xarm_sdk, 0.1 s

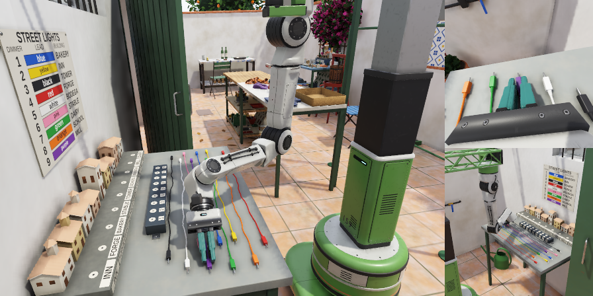R 654 364 20, -2 82 -57, 100 3 0, 13. Base. Camera 681 929 562, -12 -92 -38, -99 15 -3
arm.set_servo_cartesian([653.7, 364.2, 19.6, 179.5, -55.0, 92.0])
arm.set_gripper_position(114)
base.move(0.0, 0.0, 0.0)

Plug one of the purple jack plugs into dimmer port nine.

arm.set_servo_cartesian([653.7, 364.2, 19.6, 179.5, -55.0, 92.1])
arm.set_gripper_position(3)
base.move(0.2, 0.2, 0.0)
